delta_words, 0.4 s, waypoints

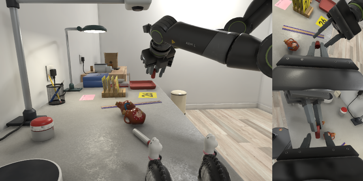R 76 82 719, -36 62 -70, -93 -23 27, 45. L 70 71 688, -7 63 77, 92 -26 29, 17. Camera 259, 0 22 98, 100 1 0

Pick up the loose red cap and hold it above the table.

R left 7 down 13 near 15 tipaway 0 L right 0 close 16
